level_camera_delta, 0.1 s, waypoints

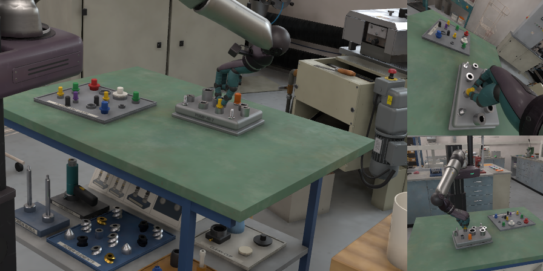R 90 543 1702, -17 99 0, -60 -10 79, 0, tips 15 38 124, 16 57 125, 7 45 63, -10 43 56, -22 42 51. Base. Camera 621, 3 36 93, 100 -7 0

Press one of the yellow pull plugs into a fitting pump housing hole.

R500510500500500500500t502518493i503483493m500500500r500500500l501499501 B500500500
